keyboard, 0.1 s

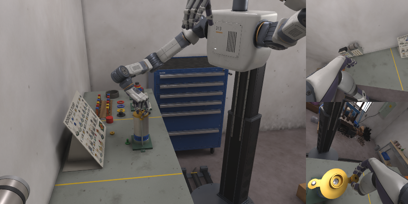R -67 569 1220, 0 100 0, 91 0 -42, 20, tips 15 29 124, 24 64 125, 6 63 125, -10 42 56, -22 42 51. L 147 92 871, 0 100 0, 79 0 61, 96, tips 15 12 123, 21 -106 124, 4 -106 125, -13 -107 122, -28 -104 102. Base. Camera 1589, 0 39 92, 100 1 0

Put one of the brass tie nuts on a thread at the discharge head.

R> f4 x15
